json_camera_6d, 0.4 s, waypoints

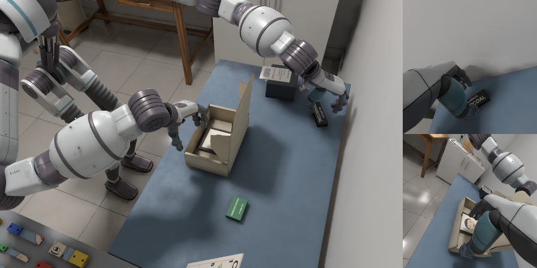R -38 0 980, 19 65 74, 56 -69 46, 88, tips 21 4 153, 30 112 155, 6 114 155. L 432 -92 1086, 10 58 81, -100 6 8, 58, tips 21 -19 153, 30 -97 155, 6 -97 155. Base. Camera 881, -8 -63 -78
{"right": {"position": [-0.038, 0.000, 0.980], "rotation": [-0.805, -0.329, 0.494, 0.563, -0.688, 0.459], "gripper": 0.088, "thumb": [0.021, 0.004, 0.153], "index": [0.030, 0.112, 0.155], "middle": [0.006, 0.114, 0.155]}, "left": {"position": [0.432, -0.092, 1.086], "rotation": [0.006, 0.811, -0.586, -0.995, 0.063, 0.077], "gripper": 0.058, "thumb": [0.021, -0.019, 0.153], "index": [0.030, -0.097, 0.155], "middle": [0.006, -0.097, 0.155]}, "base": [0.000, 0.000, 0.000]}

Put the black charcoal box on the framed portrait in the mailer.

{"right": {"position": [-0.064, 0.069, 0.930], "rotation": [-0.541, -0.563, 0.625, 0.824, -0.502, 0.261], "gripper": 0.070, "thumb": [0.021, 0.014, 0.153], "index": [0.030, 0.102, 0.155], "middle": [0.006, 0.104, 0.155]}, "left": {"position": [0.432, -0.093, 1.086], "rotation": [0.007, 0.811, -0.585, -0.995, 0.063, 0.077], "gripper": 0.058, "thumb": [0.021, -0.019, 0.153], "index": [0.030, -0.097, 0.155], "middle": [0.006, -0.097, 0.155]}, "base": [0.000, 0.000, 0.000]}
